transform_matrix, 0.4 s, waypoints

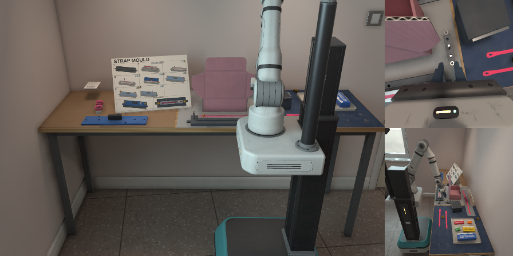R 20 -415 105, -4 -39 -92, -99 11 0, 26. Base. Camera 316 1377 839, 3 -89 -45, -100 -3 -1
matrix: -0.098 -0.994 -0.044 0.020 -0.916 0.107 -0.387 -0.415 0.389 0.003 -0.921 0.105; gripper: 0.026
base: 0.000 0.000 0.000

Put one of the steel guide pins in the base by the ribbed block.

matrix: -0.102 -0.994 -0.049 0.010 -0.916 0.113 -0.386 -0.441 0.389 0.005 -0.921 0.050
